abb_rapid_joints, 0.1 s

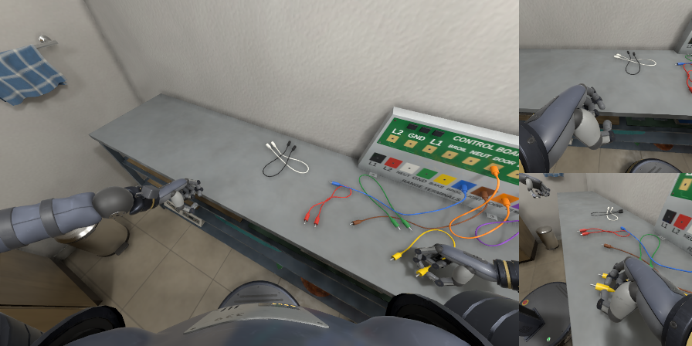R joints 114 133 -130 100 121 -72 -49, 198 -458 39, -19 54 -82, 94 35 0, 2, tips 19 34 106, 18 57 108, 7 45 63, -10 43 56, -22 42 51. L joints 72 79 -103 128 52 -21 68, 411 182 90, -10 -57 -82, -98 18 0, 13, tips 17 -27 107, 17 -67 107, 7 -44 74, -10 -40 66, -22 -39 60. Torso joints 750. Base. Head -2 52. Camera 125 -3 595, 62 -2 -79, -3 -100 0
T_ROB_R: MoveAbsJ [114.4,133.2,-130.3,100.5,120.9,-71.9,-48.7], vmax, fine, tool0;
T_ROB_R: g_MoveTo 2.1;
T_ROB_R: Set_thumb [18.6,34.0,106.5];
T_ROB_R: Set_index [18.3,57.2,108.3];
T_ROB_R: Set_middle [6.7,44.9,63.1];
T_ROB_R: Set_ring [-9.8,42.9,55.8];
T_ROB_R: Set_little [-22.1,41.9,50.9];
T_ROB_L: MoveAbsJ [71.9,78.6,-102.8,128.3,52.1,-20.5,68.0], vmax, fine, tool0;
T_ROB_L: g_MoveTo 13.0;
T_ROB_L: Set_thumb [16.8,-27.3,106.7];
T_ROB_L: Set_index [17.3,-67.1,107.2];
T_ROB_L: Set_middle [6.5,-43.6,74.0];
T_ROB_L: Set_ring [-10.0,-40.2,66.2];
T_ROB_L: Set_little [-21.6,-39.2,59.7];
Set_torso [750.5];
Set_base [0.0,0.0,0.0];
Set_head [-1.9,51.8];

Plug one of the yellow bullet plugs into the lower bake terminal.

T_ROB_R: MoveAbsJ [114.2,133.0,-129.7,100.7,121.1,-72.1,-48.4], vmax, fine, tool0;
T_ROB_R: g_MoveTo 0.0;
T_ROB_R: Set_thumb [19.4,48.7,98.3];
T_ROB_R: Set_index [21.5,43.4,99.8];
T_ROB_R: Set_ring [-9.8,43.1,55.6];
T_ROB_R: Set_little [-21.7,41.6,51.7];
T_ROB_L: g_MoveTo 13.4;
T_ROB_L: Set_thumb [16.8,-27.4,106.7];
T_ROB_L: Set_index [18.0,-67.4,107.3];
T_ROB_L: Set_middle [6.5,-43.6,74.2];
T_ROB_L: Set_ring [-10.1,-40.4,66.2];
T_ROB_L: Set_little [-21.2,-39.3,59.2];
